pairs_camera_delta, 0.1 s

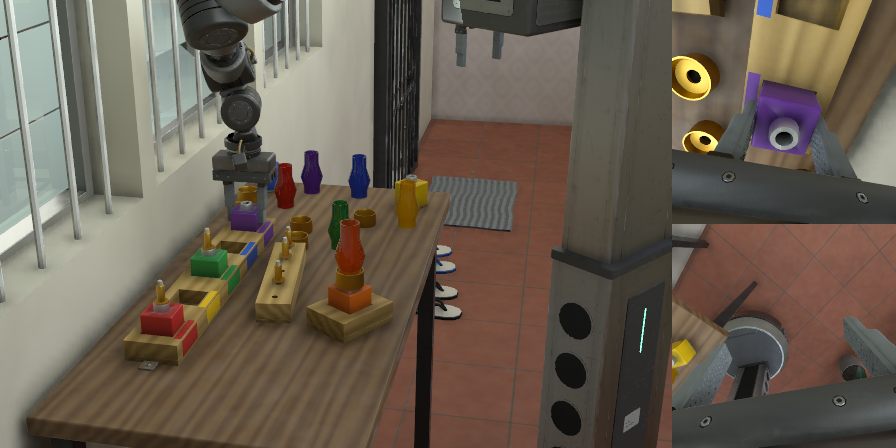R 324 -377 2173, 1 93 37, 76 -25 61, 110. L -169 -17 1822, 1 93 37, -98 -7 20, 49. Base. Camera 1511, -1 -93 -37

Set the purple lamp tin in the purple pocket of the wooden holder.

R: position x=+0 y=+0 z=+0 | L: position x=+0 y=+4 z=+2 rotation rx=+0.1 ry=+0.0 rz=+0.1 grip=-8 | base forward=+0 left=+0 turn_left=+0.0
